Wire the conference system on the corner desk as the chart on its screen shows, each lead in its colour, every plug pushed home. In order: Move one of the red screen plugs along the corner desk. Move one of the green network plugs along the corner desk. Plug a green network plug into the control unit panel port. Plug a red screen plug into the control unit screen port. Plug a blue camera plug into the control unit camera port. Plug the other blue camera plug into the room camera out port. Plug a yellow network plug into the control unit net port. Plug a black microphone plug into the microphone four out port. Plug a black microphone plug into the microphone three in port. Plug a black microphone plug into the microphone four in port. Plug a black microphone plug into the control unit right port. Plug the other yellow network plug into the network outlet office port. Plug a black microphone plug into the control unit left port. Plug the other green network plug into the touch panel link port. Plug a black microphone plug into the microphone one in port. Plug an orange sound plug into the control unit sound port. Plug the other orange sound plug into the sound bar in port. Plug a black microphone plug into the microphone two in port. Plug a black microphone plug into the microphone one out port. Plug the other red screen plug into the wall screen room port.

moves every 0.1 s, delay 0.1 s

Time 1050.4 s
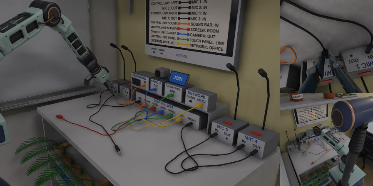C519 R461611589546581537437501578013e408499498

R505501503
R505501503
R506501503
R507501504
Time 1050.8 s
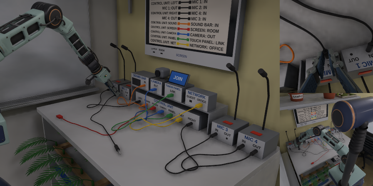C519 R462611590546581537437501578013e410501498

R507501504
R507501504
R508501504
R509501505
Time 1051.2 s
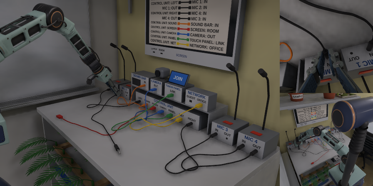C519 R464611591546581536437501578013e411503498

R511501506
R512501507
R512501507
R512501507
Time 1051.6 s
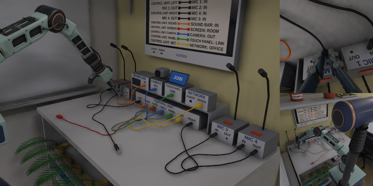C519 R465611593545582536437501578013e413505498

R512501507
R501502501500500500500
R501501500501500499500
hold
